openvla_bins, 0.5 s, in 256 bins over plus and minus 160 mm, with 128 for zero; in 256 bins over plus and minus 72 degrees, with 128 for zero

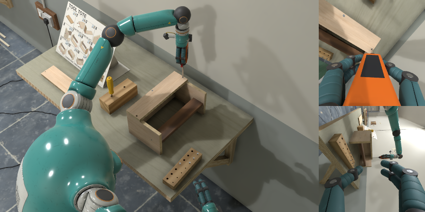R 150 316 1640, -32 -72 62, -4 -64 -77, 41, tips 0 -30 145, 12 28 147, -12 28 147. L 105 -222 1921, 5 66 75, 22 -74 63, 35, tips 0 26 145, 12 -26 146, -12 -26 146. Base. Camera 1605, -3 -65 -76

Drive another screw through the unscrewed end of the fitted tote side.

128 128 128 128 128 128 83 128 128 128 128 128 128 128 128 128 135 155 87 129 136 137 40 128 128 128 128 128 128 128 128 128 128 128 128
